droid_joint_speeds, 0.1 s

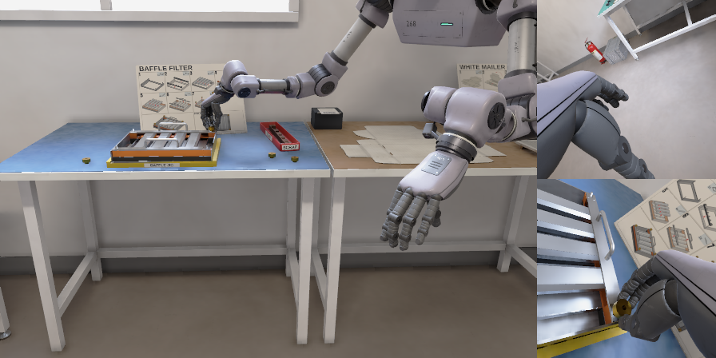R joints 15 28 78 -6 -78 66, 498 -574 851, 0 0 -100, 36 -93 0, 14, tips 7 33 123, 22 63 126, 5 61 125, -12 56 122, -30 58 110. L joints 22 22 84 23 -70 -2, 594 425 885, 0 0 -100, -100 0 0, 96, tips 15 12 123, 26 -105 124, 5 -106 125, -16 -106 122, -40 -102 103. Torso joints 480. Base. Camera 1176 866 1225, -51 -79 -34, -84 54 1

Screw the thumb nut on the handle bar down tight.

[0.22, -0.12, -0.23, -0.22, -0.22, 0.36, 1.00, 0.010, 0.002, -0.002, 0.000, 0.000, 0.000, 0.000, 0.000, 0.000, 0.000, 0.000, 0.000, 0.000, 0.000, 0.000, 0.05, -0.01, -0.05, 0.00, 0.01, -0.02, 0.00, 0.000, 0.000, 0.000, 0.000, 0.000, 0.000, 0.000, 0.000, 0.000, 0.000, 0.000, 0.000, 0.000, 0.000, 0.000, 0.000, 0.000, 0.000, 0.00]
